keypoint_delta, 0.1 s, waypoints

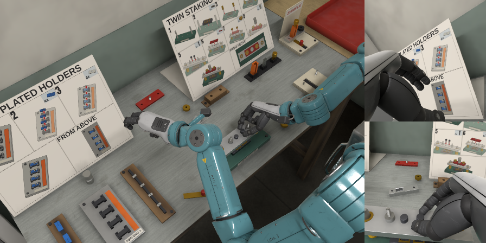R 168 917 639, -55 79 -27, -43 0 90, 4, tips 16 34 124, 16 63 125, 7 45 63. L -127 836 591, -42 84 35, 84 50 -20, 49, tips 15 -15 124, 21 -79 125, 4 -79 125. Base. Camera 1006, -2 81 59, 100 2 0

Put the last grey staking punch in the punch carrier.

R501495500504500491496500509t499491500i499504500m500498505 L500500500504502499496498501t500500500i500500500m500500500 B500500500
